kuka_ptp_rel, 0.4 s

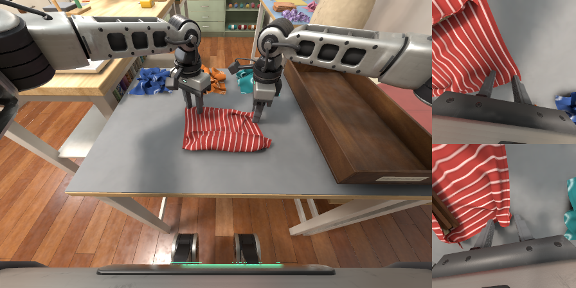R joints 90 30 -93 87 -90 88 -25, 491 -127 18, 0 -1 -100, 99 -14 1, 43. L joints 95 17 -102 72 -82 82 -162, 524 72 16, 0 0 -100, 58 82 0, 36. Torso joints 287. Base. Head 0 53. Camera 114 0 352, 61 0 -80, 0 -100 0

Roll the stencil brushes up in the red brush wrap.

L: PTP_REL {A1 0.04, A2 -0.15, A3 -0.09, A4 -0.06, A5 -0.07, A6 0.09, A7 0.10}
L: GRIP(37.7)
